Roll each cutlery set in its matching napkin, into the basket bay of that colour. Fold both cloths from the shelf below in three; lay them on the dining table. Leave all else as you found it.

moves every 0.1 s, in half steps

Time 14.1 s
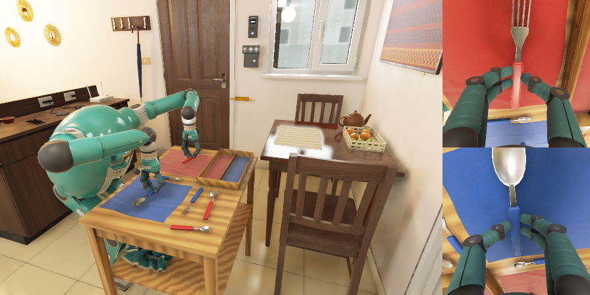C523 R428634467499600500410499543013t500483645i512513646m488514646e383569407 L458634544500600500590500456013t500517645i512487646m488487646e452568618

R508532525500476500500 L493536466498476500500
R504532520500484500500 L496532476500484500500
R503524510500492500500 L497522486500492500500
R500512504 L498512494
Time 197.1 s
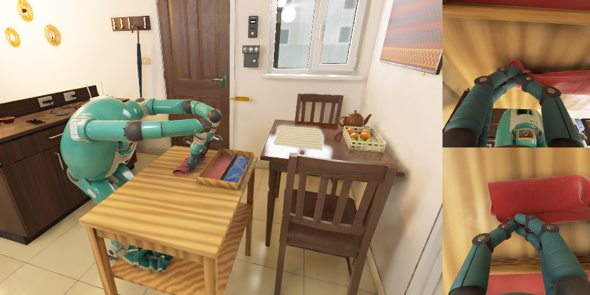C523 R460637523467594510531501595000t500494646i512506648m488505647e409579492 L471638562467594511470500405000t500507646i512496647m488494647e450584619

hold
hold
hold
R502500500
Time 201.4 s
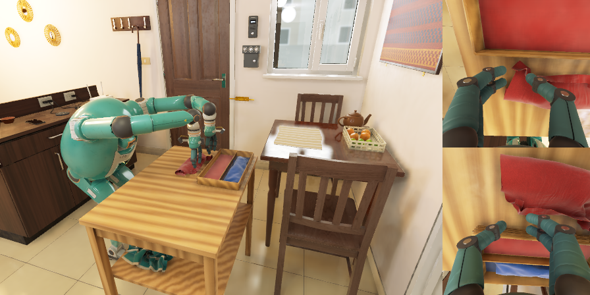C523 R467629518500600501511499599032t500475645i512524646m488524646e402571481 L483632562500600500469500405032t500525645i512476647m488476646e451578629

R485480509500470500500e492484495 L500462520
R485484509500468500500 L500466528
R483488511500468500500 L501470532
R483490513500470500500 L503474534
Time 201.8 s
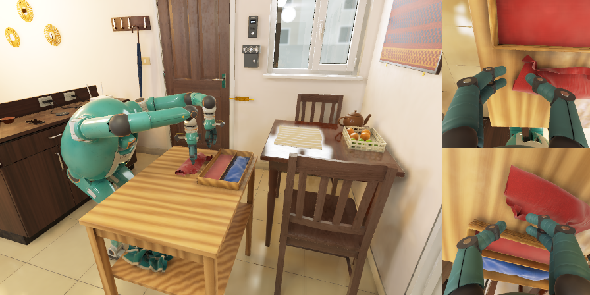C523 R463625520501600500490500600032t500475645i512524646m488524646e400569479 L483626568500600500469500405032t500525645i512476647m488476646e451575635

R483494511500470500500 L503478538
R483496511500470502500 L501482540
R483496513500470502500 L501486540
R483498513500472500500 L501488536
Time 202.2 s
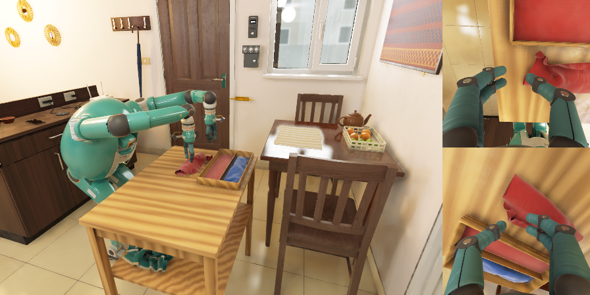C523 R459624523500600500465500594032t500475645i512524646m488524646e399568478 L484621577500600500469500405032t500525645i512476647m488476646e450573642

R485500511500476500500 L503492532
R491500507500484500500e498496498 L502496522
R496500502500492500500e498492500 L501498514
R498500502500496500500
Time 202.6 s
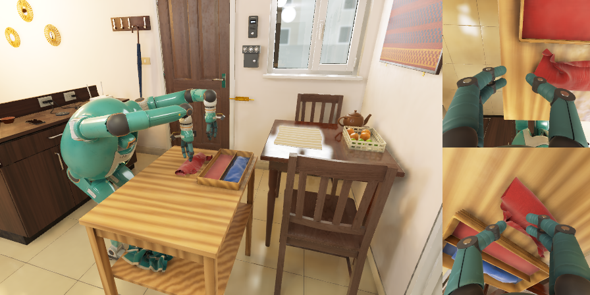C523 R457624525500600500455500589032t500475645i512524646m488524646e399568478 L484620582500600500469500405032t500525645i512476647m488476646e449572647

R498500500 L500500502
hold
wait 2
Rt500493503i500507503m500507503
Rt500481504i500522504m500523504
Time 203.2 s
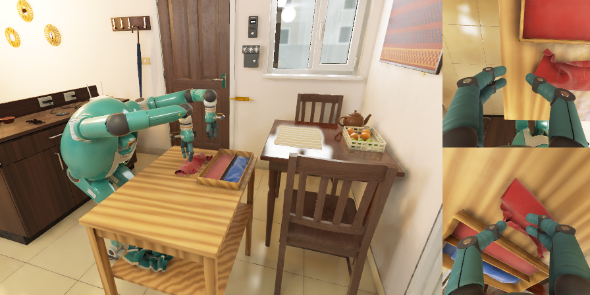C523 R457624525500600500455500589034t500474646i512525647m488525647e399567478 L484620582500600500469500405032t500525645i512476647m488476646e449573647

Rt500461503i500539502m500537503
Rt500458498i500541498m500538499
Rt500468496i500528497m500527497
Ri500516496m500517496
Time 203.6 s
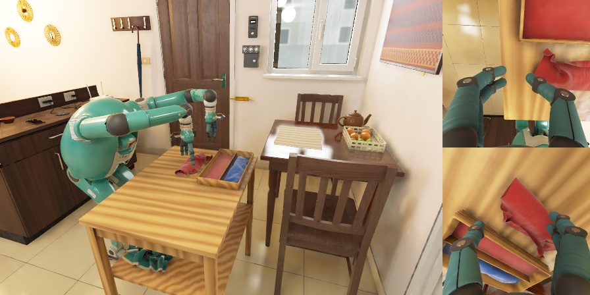C523 R457624525500600500455500589110t500435649i512563650m488562650e399567478 L484620582500600500469500405032t500525645i512476647m488476646e449573647

hold
hold
R500502502500498500500t500503499i500497499m500497499
R500502504500494500500t500511500i500488500m500489500
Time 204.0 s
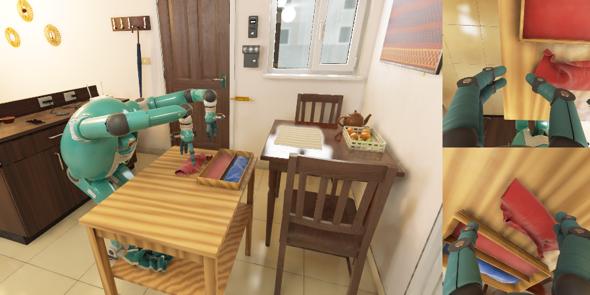C523 R457624525500600500454500589126t500426646i512572647m488572647e399568478 L484620582500600500469500405032t500525645i512476647m488476646e449573647

R498504506500490500500t500512500i500488500m500489500
R498506506500486500500t500511500i500488500m500489500
R499508508500482500500t500507500i500489500m500490500
R499508510500480500500t500505500i500489500m500489500
